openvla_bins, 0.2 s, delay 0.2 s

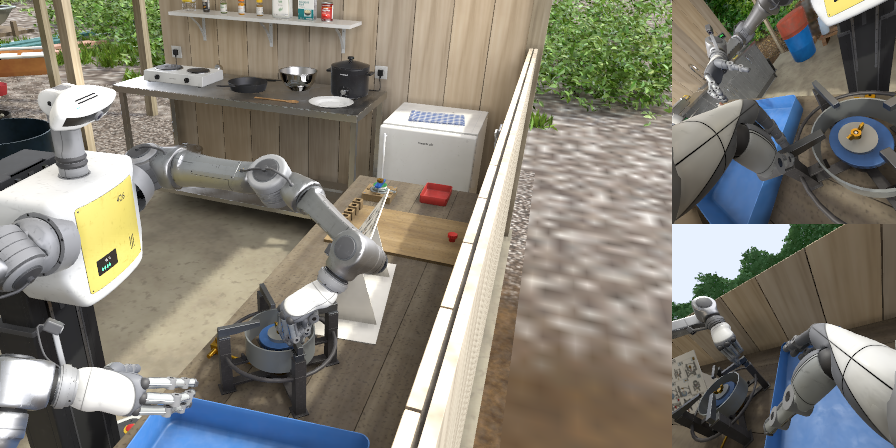R -304 266 973, 37 11 92, 89 23 -39, 104, tips 9 -10 133, 25 113 135, 7 113 135, -11 113 131. L -83 243 1171, -7 88 48, 89 -15 42, 0, tips 17 -41 132, 19 -62 134, 7 -49 68, -11 -47 60. Base. Camera 933, 3 -89 -45

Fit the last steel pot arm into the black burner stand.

128 128 128 128 128 128 254 128 128 128 128 128 128 128 128 128 128 128 128 127 129 128 128 128 128 0 128 128 128 128 128 128 128 128 128 128 128 128 128 128 128
